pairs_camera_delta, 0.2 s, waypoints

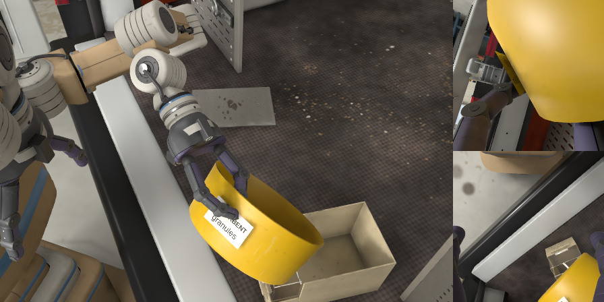R -229 64 551, 0 64 77, 33 -73 60, 126, tips 0 -74 146, 0 74 147. L 12 82 600, 49 85 -19, 72 -27 64, 0, tips 0 8 145, 0 -6 146. Camera 888, -1 -64 -77

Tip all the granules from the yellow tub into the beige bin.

R: position x=+0 y=+0 z=+0 rotation rx=+0.0 ry=+0.1 rz=-0.1 | L: position x=+0 y=+0 z=-1 rotation rx=+0.4 ry=+0.2 rz=-0.1 grip=+1 thumb thumb_x=+0 thumb_y=-28 thumb_z=-18 index index_x=+0 index_y=+39 index_z=-31
